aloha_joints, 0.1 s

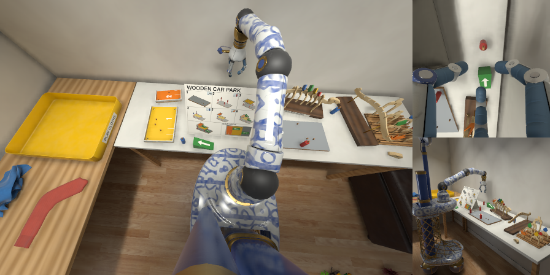R joints 6 58 26 48 -22 78 46, 679 45 206, -1 1 -100, 84 -54 -1, 46, tips 0 -31 146, 27 16 146, -27 15 146. Torso joints 524. Base. Camera -1 155 785, 40 3 -92, 7 -100 0
[0.110, 1.019, 0.458, 0.833, -0.385, 1.363, 0.804, 0.32, 0.000, -0.031, 0.146, 0.027, 0.016, 0.146, -0.027, 0.015, 0.146, 0.524, 0.000, 0.000, 0.000]

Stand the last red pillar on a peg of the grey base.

[0.136, 1.068, 0.483, 0.918, -0.435, 1.240, 0.810, 0.32, 0.000, -0.031, 0.146, 0.027, 0.015, 0.146, -0.027, 0.015, 0.146, 0.523, 0.000, 0.000, 0.000]
